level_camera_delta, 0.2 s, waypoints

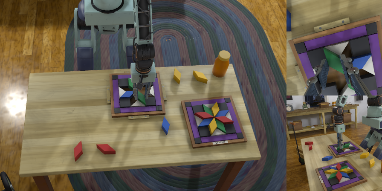R 49 1281 918, 0 100 0, -100 0 -10, 31. Base. Camera 1334, 4 81 58, 100 -4 0

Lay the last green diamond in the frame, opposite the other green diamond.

R500505500500500500494 B500500500
